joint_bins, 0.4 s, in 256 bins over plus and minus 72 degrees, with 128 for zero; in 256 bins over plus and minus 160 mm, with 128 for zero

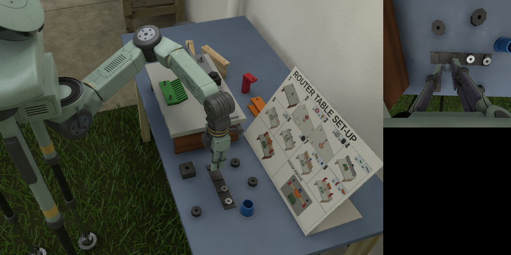R joints -35 106 89 111 75 85 -78, 655 -170 80, 1 -1 -100, 4 -100 1, 21. Torso joints 585. Base. Camera 344 -894 1030, 21 67 -71, 96 -29 1

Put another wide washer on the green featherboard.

108 135 113 133 116 138 138 34 128 128 128 128
